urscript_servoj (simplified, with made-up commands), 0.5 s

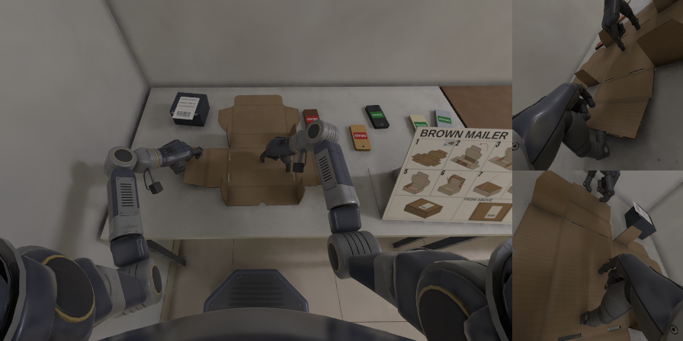R joints -1 25 -5 70 35 -76 -63, 519 -65 16, 1 0 -100, 40 92 0, 55, tips 15 -2 125, 15 94 125, 6 43 74, -10 40 66, -21 39 59. L joints 36 15 -16 78 54 -73 -81, 515 226 30, 25 -15 -96, -58 77 -27, 29, tips 14 -16 107, 16 -77 108, 6 -44 74, -10 -41 66, -21 -39 60. Torso joints 618. Base. Head 0 59. Camera 98 3 683, 51 0 -86, 0 -100 0
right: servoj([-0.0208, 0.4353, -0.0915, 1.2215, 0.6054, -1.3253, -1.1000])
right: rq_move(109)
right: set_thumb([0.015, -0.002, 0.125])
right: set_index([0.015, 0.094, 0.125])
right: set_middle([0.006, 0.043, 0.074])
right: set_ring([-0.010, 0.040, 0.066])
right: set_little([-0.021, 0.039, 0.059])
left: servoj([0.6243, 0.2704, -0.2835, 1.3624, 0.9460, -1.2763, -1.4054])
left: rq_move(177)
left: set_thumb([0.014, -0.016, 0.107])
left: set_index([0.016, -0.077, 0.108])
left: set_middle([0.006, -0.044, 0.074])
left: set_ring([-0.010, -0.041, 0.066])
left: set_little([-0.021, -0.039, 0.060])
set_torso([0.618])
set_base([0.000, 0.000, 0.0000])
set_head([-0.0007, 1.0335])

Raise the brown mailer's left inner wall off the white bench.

right: servoj([-0.0169, 0.4164, -0.0843, 1.1971, 0.6236, -1.3011, -1.1238])
right: rq_move(148)
right: set_thumb([0.022, 0.004, 0.125])
right: set_index([0.015, 0.093, 0.126])
right: set_ring([-0.010, 0.040, 0.065])
left: servoj([0.6221, 0.2640, -0.2794, 1.3651, 0.9783, -1.2760, -1.4069])
left: rq_move(185)
left: set_thumb([0.019, -0.019, 0.106])
left: set_ring([-0.010, -0.041, 0.065])
set_torso([0.617])
set_head([0.0004, 1.0329])
